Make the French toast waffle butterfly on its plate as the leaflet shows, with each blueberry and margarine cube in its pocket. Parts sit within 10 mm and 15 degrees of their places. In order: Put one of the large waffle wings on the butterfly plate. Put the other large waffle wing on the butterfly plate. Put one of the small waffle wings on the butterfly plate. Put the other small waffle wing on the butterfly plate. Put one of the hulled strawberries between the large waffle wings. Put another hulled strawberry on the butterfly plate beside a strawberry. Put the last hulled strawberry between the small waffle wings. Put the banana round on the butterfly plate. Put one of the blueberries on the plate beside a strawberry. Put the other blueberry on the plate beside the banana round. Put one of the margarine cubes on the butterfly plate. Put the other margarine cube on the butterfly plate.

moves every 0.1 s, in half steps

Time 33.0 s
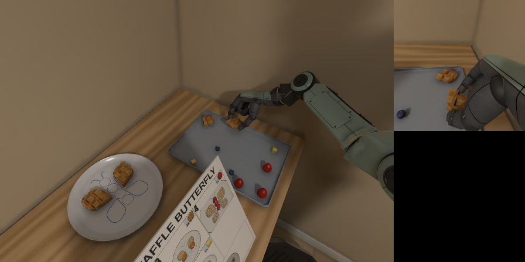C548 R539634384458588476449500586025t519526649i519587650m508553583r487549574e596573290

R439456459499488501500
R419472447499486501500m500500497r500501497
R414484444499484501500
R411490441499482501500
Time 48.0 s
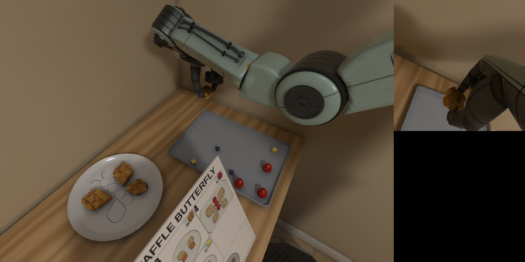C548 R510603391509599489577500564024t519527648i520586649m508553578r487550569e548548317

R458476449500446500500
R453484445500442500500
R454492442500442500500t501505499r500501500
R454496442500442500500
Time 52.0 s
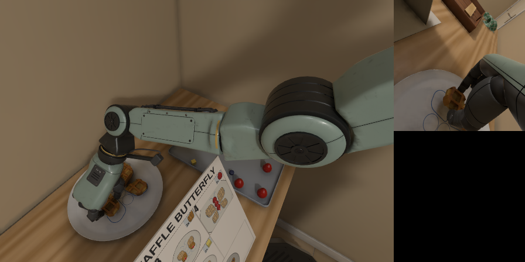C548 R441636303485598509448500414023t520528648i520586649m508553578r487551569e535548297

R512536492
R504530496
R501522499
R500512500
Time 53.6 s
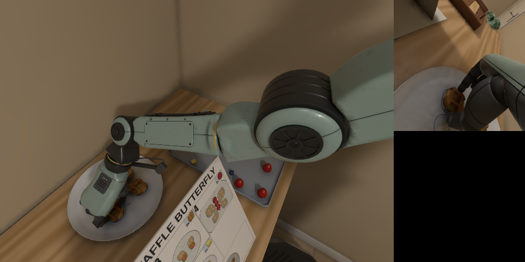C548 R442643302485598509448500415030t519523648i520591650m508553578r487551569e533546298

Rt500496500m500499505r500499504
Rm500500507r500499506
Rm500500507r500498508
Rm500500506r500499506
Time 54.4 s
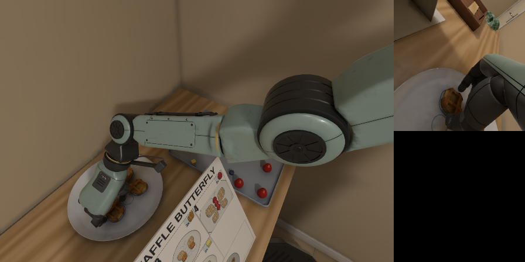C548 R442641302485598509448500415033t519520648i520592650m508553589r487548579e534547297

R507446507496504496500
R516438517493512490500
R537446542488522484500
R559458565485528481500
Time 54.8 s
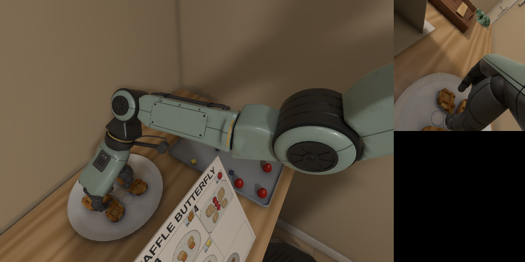C548 R448627309494600504438499421033t519520648i520592650m508553589r487548579e541553297

R574476578484532480500
R583490582482534481500
R590496575484534483500
R597500565483532485500
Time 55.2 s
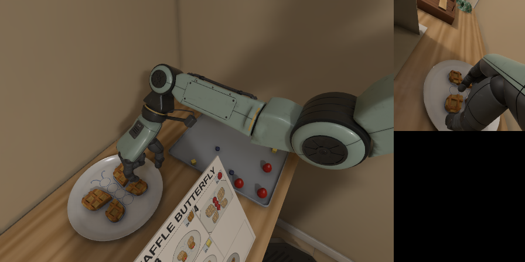C548 R465625323505600493422499437033t519520648i520592650m508553589r487548579e553558303

R605502552483532485500
R609504543483530488500
R614504533485528490500
R615504523486526491500
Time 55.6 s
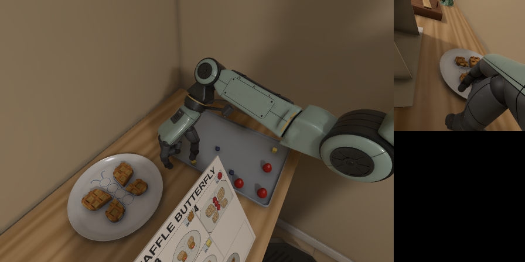C548 R492625333509597477409499459033t519520648i520592650m508553589r487548579e569566301

R617506516487526493500
R617506510487526493500
R613508509489524494500
R607508509490524495500
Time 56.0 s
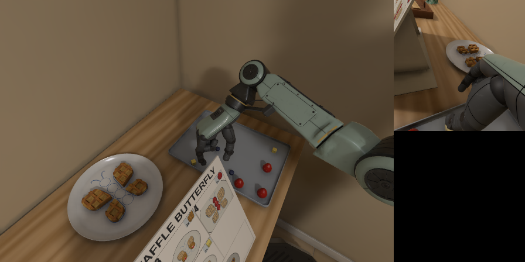C548 R517626335507594467402499478033t519520648i520592650m508553589r487548579e585572293

R595510507492522497500
R579512505494518497500
R555514503496512496500
R535516502497508497500
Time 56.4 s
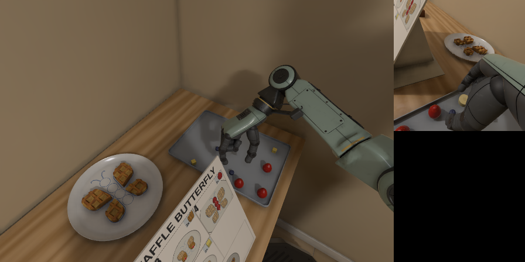C548 R532628335503593463400500491033t519520648i520592650m508553589r487548579e593574285

R518512502499504499500
hold
hold
hold
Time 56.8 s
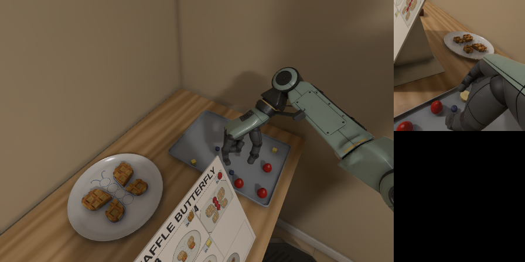C548 R534629335503593463400500492033t519520648i520592650m508553589r487548579e594574284

Rt500503500i500497500
Rt500507500i500494500
Rt500510500i500491500
Rt500502500i500498500
Rt501512498i502487498m500500498r500500498
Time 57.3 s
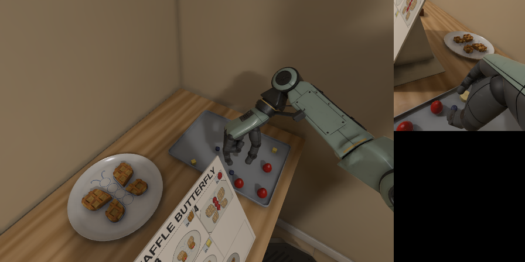C548 R534629335503593463400500492022t519528649i520585650m508553589r487548579e594574285

Rt500499500i500499500m500499500r500500501
Rt500502501i500498501m500500501r500500501
Rt500504500i500497500m500500501r500500501
Rt502519495i503482495m500500497r500500497
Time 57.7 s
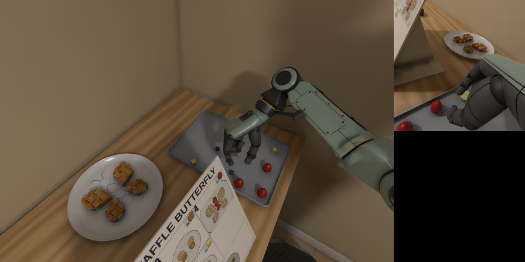C548 R534629335503593463400500492018t520531649i520582650m508552589r487548580e594574285

Rt500501500i500499500m499500500r500500501
R500502492t500494501r500500501
R501506475t499489503i498511503m500500502
R504512460503500500500
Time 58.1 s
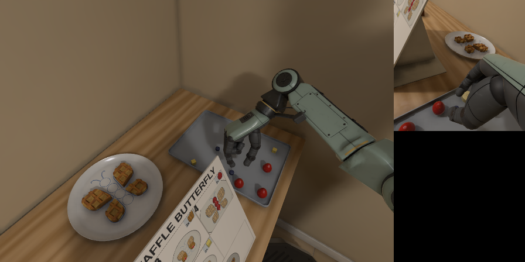C548 R534630333503593463400500492015t520532648i521580650m508553589r487548580e595575282

R504522452506500500500
R504530460
R502538479503500500500
R500536494
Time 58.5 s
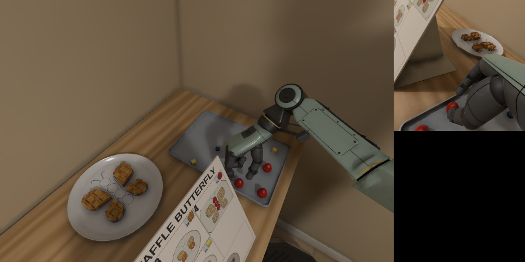C548 R535636325503594466400501492017t520531649i520581650m508552590r487548580e598575275

R500528500
R500518500
hold
hold
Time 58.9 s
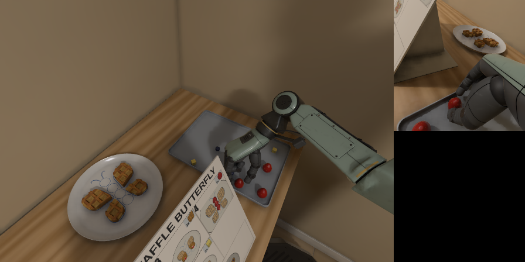C548 R535640325503594466400501492017t520531649i520581650m508552590r487548580e598575275

hold
hold
Rt500506500i500497500
Rt500507500i500495500
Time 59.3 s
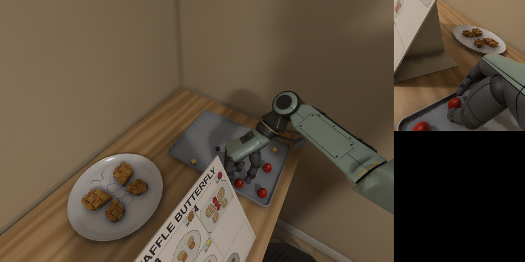C548 R535640325503594466400501492017t520531649i520581650m508552590r487548580e598575275

Rt500507500
Rt500506500i501495500
Rt500505500i501495500
Rt500501500i500499500
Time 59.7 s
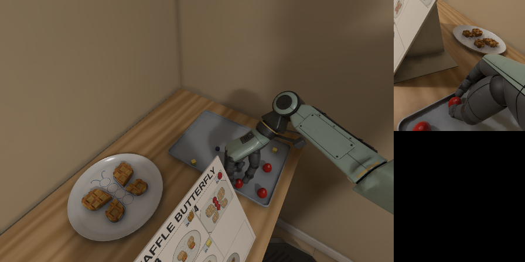C548 R535640325503594466400501492006t520539649i521576651m508552589r487548580e598575275

Rt500504499i500496499m500500499r500500499
Rt500505498i500495498m500500496r500500496
R500490500t500507498i501493498
R500474500m500500496r500500496
R491458503m500500496r500500497
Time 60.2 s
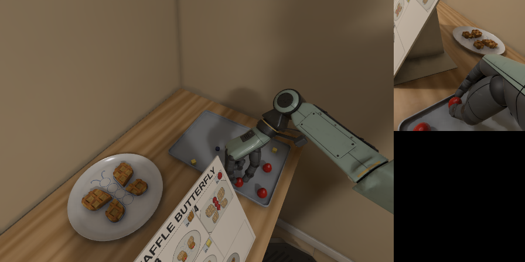C548 R535639325503594466400501492006t519539649i521575650m508553586r487549576e598575274

R476446504500502500500m500500496r500500497
R450450509m500500496r500501497
R422466513499502501500
R402480518499504501500
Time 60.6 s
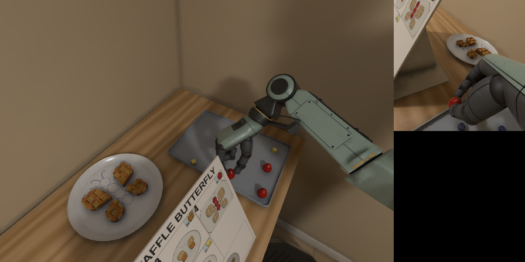C548 R524627327503594466400501493006t519539649i521575650m508553581r487549572e595575279

R395488522500506500500
R393492521500506500500
R393496518500508503500
R393498515501510504500
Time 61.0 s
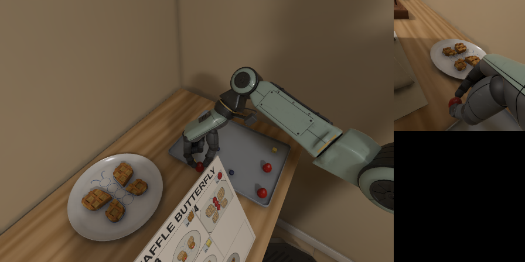C548 R500626331502594465400501498005t519539649i521575650m508553581r487550572e584572290

R394498513500510503500
R391498510501512501500
R391500507503512503500
R392502503503512503500
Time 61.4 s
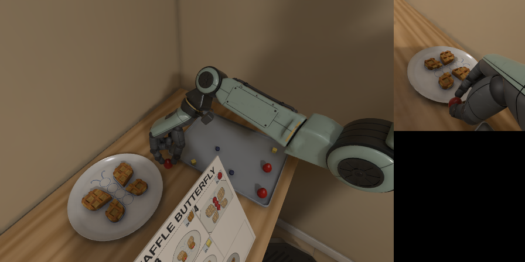C548 R476625334499594465400501505005t519539649i521575650m508553581r487550572e570567299

R393502497501514501500t502507498i500495499r500501499
R394502496501514501500
R395504494503514503500
R404506492503512503500
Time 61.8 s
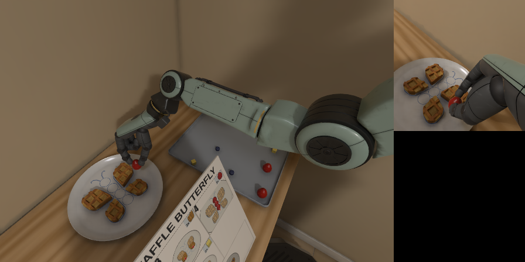C548 R452626333496594465401501515005t520540649i521576650m508553581r487550571e554558304

R420508493501512501500t501505499
R438512495501512501500
R458516499503510503500
R477516499
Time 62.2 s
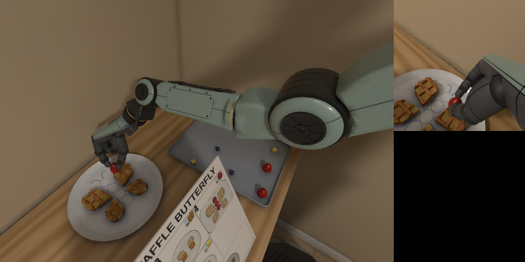C548 R438628331494594466402501521005t520540649i521575650m508553580r487551571e541549306

R493508501
hold
R501500501
hold
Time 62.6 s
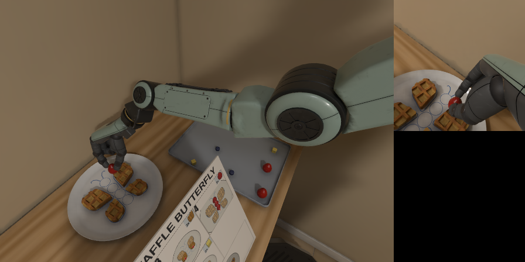C548 R436630331492594467403500523005t520540649i521575650m508553580r487551571e540549307

R497502491
R495504477
R495512466
R496520457
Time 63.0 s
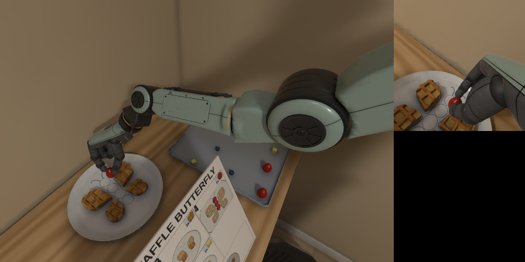C548 R435631327492594467403500523005t520540649i521575650m508553580r487551571e541550304

R497528465
R498534480
R497532494
R499524499
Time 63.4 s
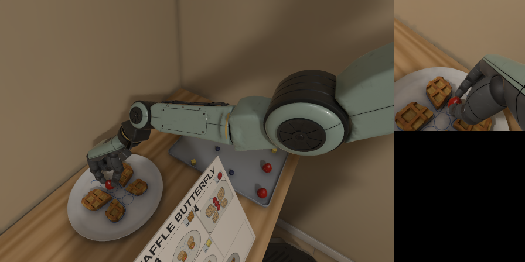C548 R434638322492594467403500523005t520540649i521575650m508553580r487551571e538548303

R500514500
hold
R500500500500502500500
hold
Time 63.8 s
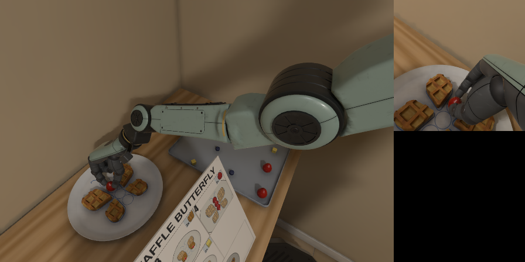C548 R434640322492594467403500523005t520540649i521575650m508553580r487551571e537547304

hold
Rt500503499i501497499
Rt499500500i500499500
Rt500499500i500501500
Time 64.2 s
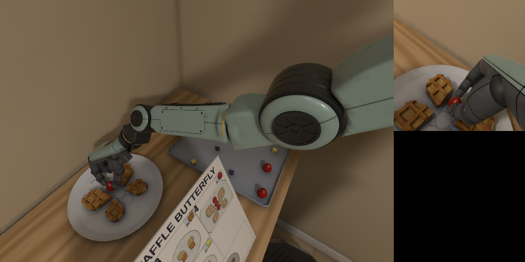C548 R434640322492594467403500524006t520539649i521576650m508553580r487551571e537547304

hold
Rt501499500i500501500
Rt501499500i500502500
Rt500496500i499504500
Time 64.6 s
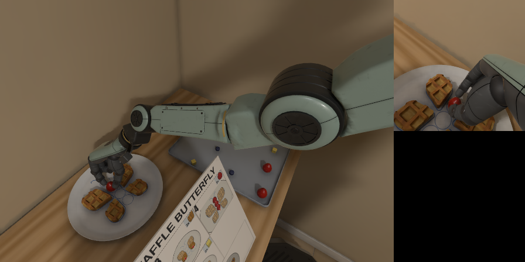C548 R434640322492594467403500524008t520538649i521577650m508553580r487551571e537547304

Rt499495500i499503500m500500502r500499502
Ri499501500r500499505
Ri500499500m500500503r500499506
Rm500500503r500499506
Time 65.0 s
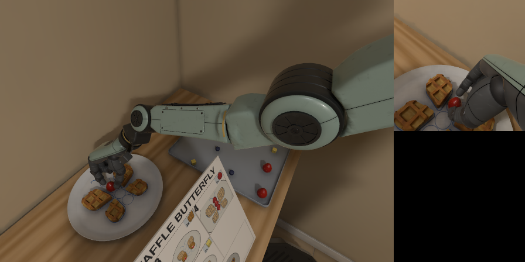C548 R434640322492594467403500524014t520534649i520580651m508553582r487549574e537547304

R501498501
R500490500m500500503
R500474500r500500501
R508460503500496500500m499500503
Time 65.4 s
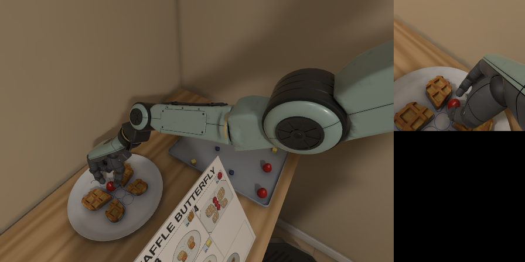C548 R434637322492594467403500524014t520533649i520579650m508552586r487549579e539549302

R522450506499492501500m499500503
R546452514497490500500
R574464523497486500500m500500502
R595480531497482500500
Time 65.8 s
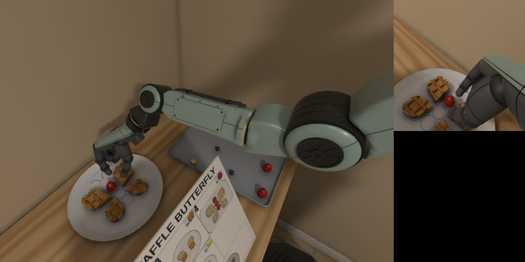C548 R444627325494594466401500516014t520533649i520579650m508552589r487549579e550558301

R607488534496480498500
R609494534496482498500
R611498533496482498500
R611500527496482498500
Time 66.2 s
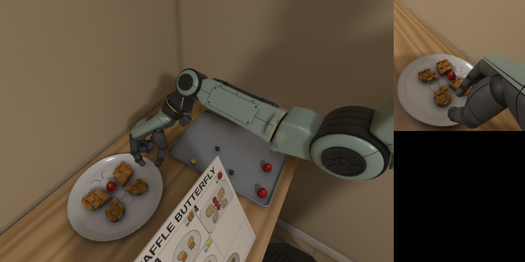C548 R469625332498593464400499503013t520533649i520579650m508552589r487549579e565564301

R613500523496482498500
R614500516496482498500
R613500509497482497500
R615502502497482497500
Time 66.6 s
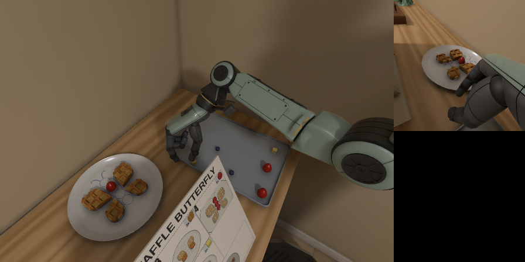C548 R494625336503593463400499490013t520533649i520579650m508552589r487549579e577569299

R616504495497482497500
R615504488497482497500
R612504482496482498500
R610506479496484498500
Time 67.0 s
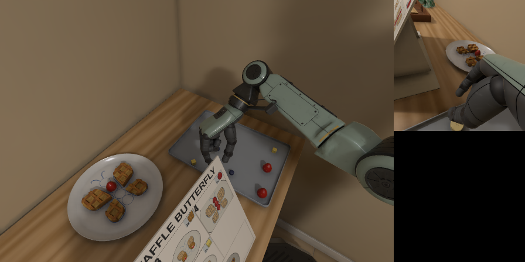C548 R516625334507592463402499480013t520533649i520579650m508552589r487549579e587572292

R605506478497484497500
R598508479497486497500
R583510483497490497500
R564512486497492497500
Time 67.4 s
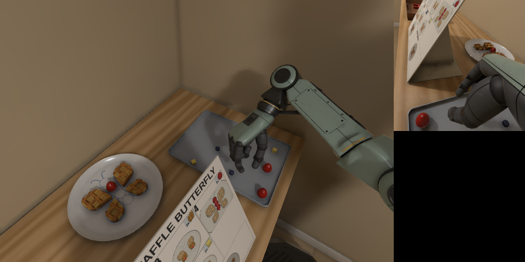C548 R539626329511592462405499470013t520533649i520579650m508552589r487549579e594574284

R546514490497494497500
R527514494
R511510497
R501504501500498497500
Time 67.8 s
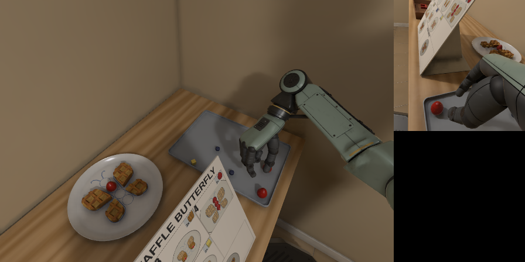C548 R548629327513591461405499468013t520533649i520579650m508552589r487549579e596575282

R499500501
hold
R503500492t500498500i500502500
R509504478
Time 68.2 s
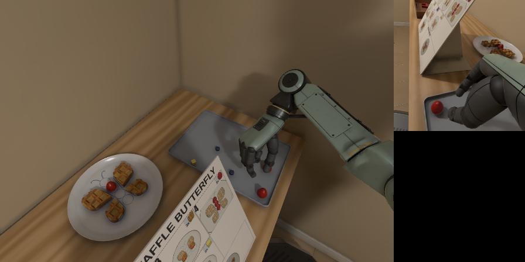C548 R548629326514591462406500467014t520533649i520579650m508552589r487549579e596575282

R514510465
R514518457
R511528462
R508538479
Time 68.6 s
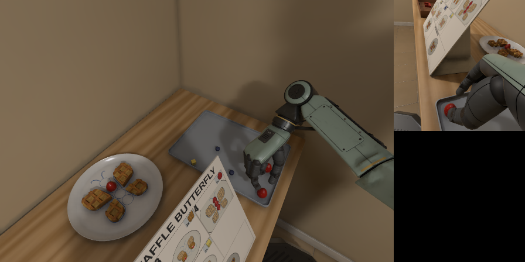C548 R551632319514591462406500467016t519531649i521581650m508552589r487549579e598575274

R503538492
R501530499
R500518500
R500506500
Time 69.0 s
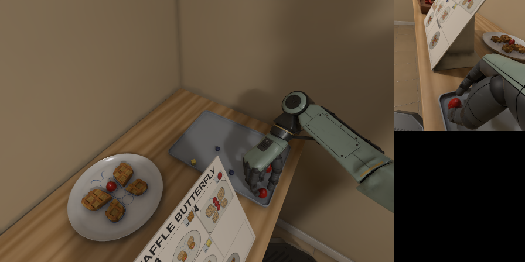C548 R551640317514591461406500467016t519531649i521581650m508552589r487549579e598575274

hold
hold
Rt500505500i500495500
Rt500507500i500493500
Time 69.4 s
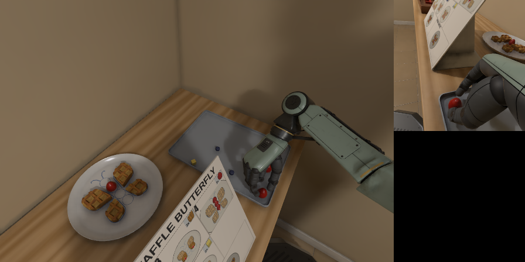C548 R551640317514591462406500467013t520533649i521579651m508552589r487549579e598575274

hold
Rt500505500i501493500
Rt500501499i500497499
Rt500504498i501494498m500500499r500500499
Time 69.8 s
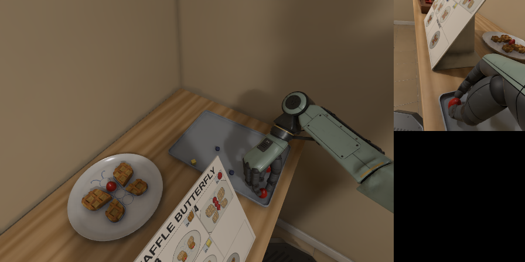C548 R551640317514591462406500467007t519537649i521573651m508552589r487549579e598575274

R500492500t500505498m500500496r500500497
R500476500t501507499r500500496
R494458503m500500496
R480446508500502500500m500500496r500500497
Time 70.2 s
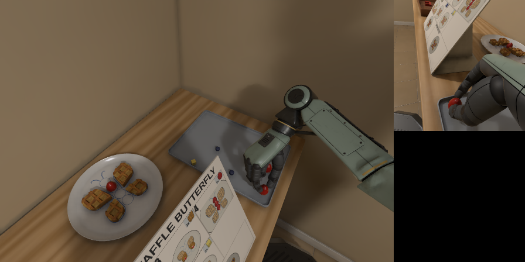C548 R551635317514591462406500467006t520538649i521573650m508552586r487549576e599575273

R454450516499506501500i501495499m500500496r500501497
R424464528499508501500i501494499r500501497
R406478537500508500500m500500497
R400488540500510500500r500501498
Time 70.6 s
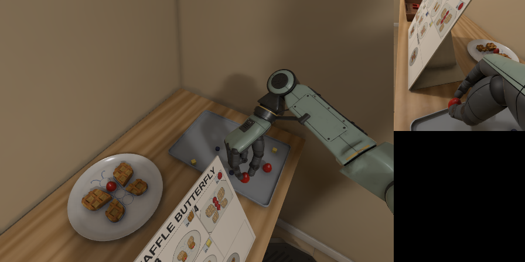C548 R533626324512591461404501472006t520538649i521573651m508553581r487550572e594575281

R398494538499512501500
R397496534499514501500
R396496530500514503500
R395496525501512504500
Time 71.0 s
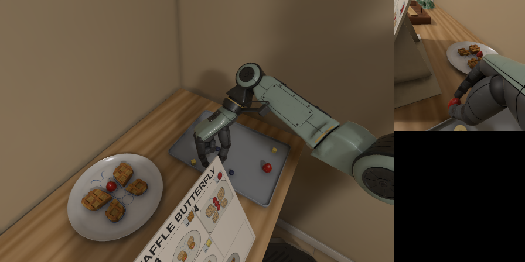C548 R510625331508591459402501481006t520538649i521573651m508553580r487551571e584572293

R393498521501512501500
R392500514501514501500
R391500507503512503500
R390502500503512503500
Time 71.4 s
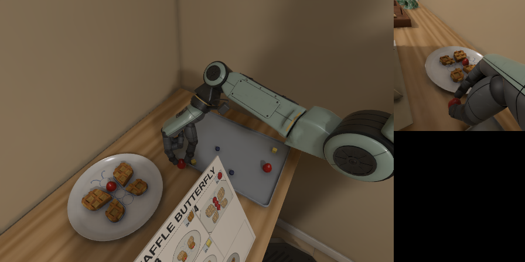C548 R488625334506591459401501488006t520538649i521573651m508553580r487551571e572567302

R391502493501512501500
R393502489501512501500
R393504486503512503500
R396506483503512503500
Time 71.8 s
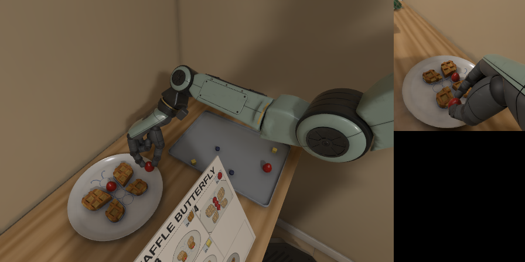C548 R461626331502591459400501497006t520538649i521573651m508553580r487551571e557559307

R403506482503510503500
R417508485501510501500
R435510490501510501500
R455514493503508503500
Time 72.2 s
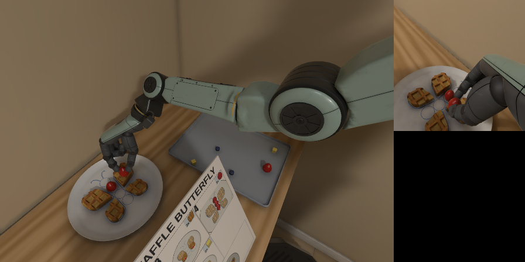C548 R444628328499591459400501504006t520538649i521573651m508553580r487551571e543549310

R473514495503506503500
R490508498
hold
hold
